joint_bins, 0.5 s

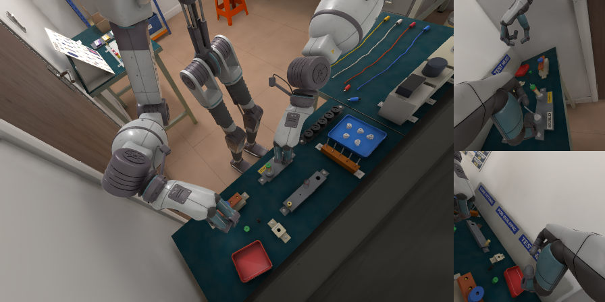R joints -6 13 46 123 57 -72 -43, 439 -528 965, 40 -4 -92, 90 23 38, 14, tips 24 34 133, 26 82 135, 8 54 93. L joints 83 15 -114 105 41 -29 38, 450 -238 863, 3 -10 -99, -21 97 -10, 10, tips 24 -37 133, 26 -80 135, 9 -54 91. Torso joints 568. Camera 612 -537 1470, -47 29 -83, 78 58 -24

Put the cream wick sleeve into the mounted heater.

128 128 128 128 128 128 128 31 128 128 128 128 128 128 128 128 128 135 129 129 134 133 125 129 23 128 128 128 128 128 128 128 128 128 128
